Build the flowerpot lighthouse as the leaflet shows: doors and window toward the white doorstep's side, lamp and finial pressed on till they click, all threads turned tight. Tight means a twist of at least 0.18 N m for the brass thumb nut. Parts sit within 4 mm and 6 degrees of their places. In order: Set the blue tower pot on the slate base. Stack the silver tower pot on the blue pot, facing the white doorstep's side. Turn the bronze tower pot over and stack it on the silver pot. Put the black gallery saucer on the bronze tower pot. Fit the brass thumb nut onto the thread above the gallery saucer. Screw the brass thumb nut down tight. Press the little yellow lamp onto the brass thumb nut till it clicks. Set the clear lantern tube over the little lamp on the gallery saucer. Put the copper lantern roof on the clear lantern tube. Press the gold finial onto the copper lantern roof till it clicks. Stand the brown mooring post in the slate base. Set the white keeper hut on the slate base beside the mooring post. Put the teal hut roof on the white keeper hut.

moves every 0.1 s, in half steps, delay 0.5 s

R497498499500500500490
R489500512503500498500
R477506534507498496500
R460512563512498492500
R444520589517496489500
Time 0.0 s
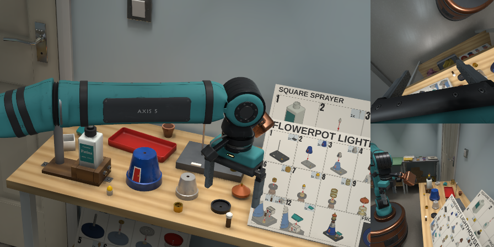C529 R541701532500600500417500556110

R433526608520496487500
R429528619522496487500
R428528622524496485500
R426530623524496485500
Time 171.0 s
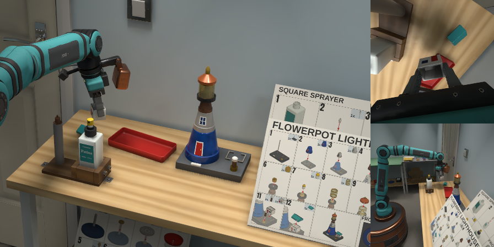C529 R450730677516599506468500595049

R600388487499488497500
R603392487499488497500
R607394486501486498500
R610400485501484498500
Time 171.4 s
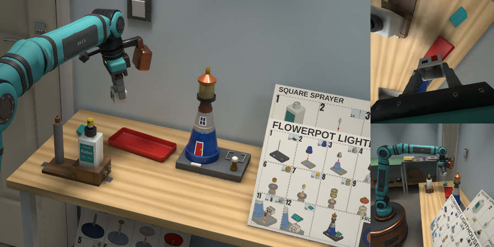C529 R466712675516599507463500593049

R617406483501482498500
R621416483501478498500
R628428483501474498500
R633440483502470497500
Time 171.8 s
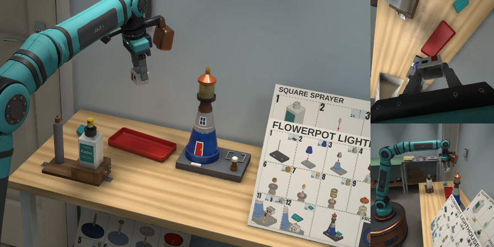C529 R484693673516598508456500590049

R638452481505466496500
R640466481505462496500
R644478480504458495500
R646494480505456494500
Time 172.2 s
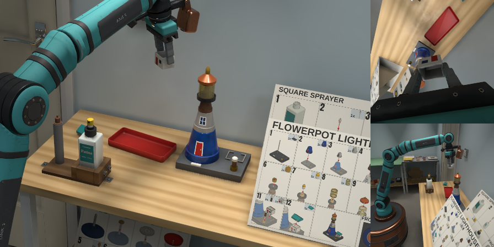C529 R503679671515598510446500584049

R644512480506454494500
R635534482504454496500
R626556484503454497500
R606584487500460497500
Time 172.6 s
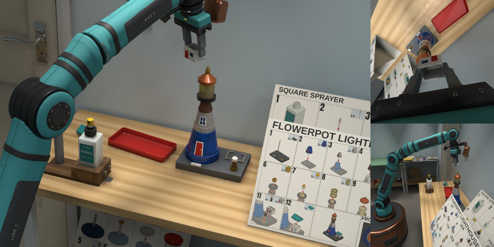C529 R522673669515598515433499574049

R585606490501466497500
R558622494499472498500
R537634498497478499500
R516640502496486500500
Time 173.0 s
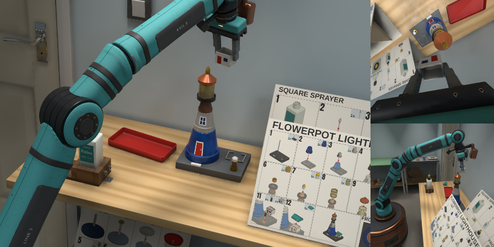C529 R548677666512597521415499552049

R501644504494490500500
R491644503494494502500
R486646503494494502500
R484644503494496502500
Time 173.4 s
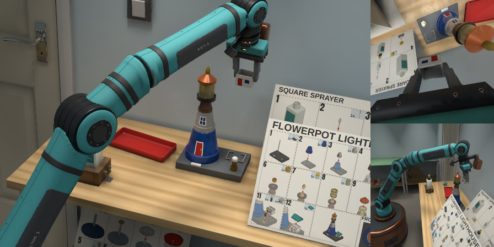C529 R559696665509597522407500537049

R484642503494496502500
R487632504
R489622504496498501500
R492600502
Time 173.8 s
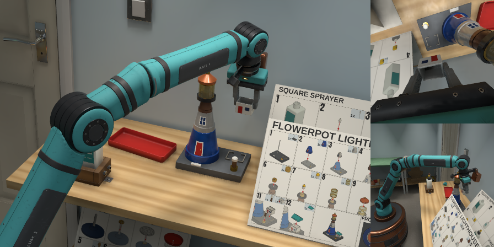C529 R560719665507598520405500532049

R494578500
R496548499
hold
hold
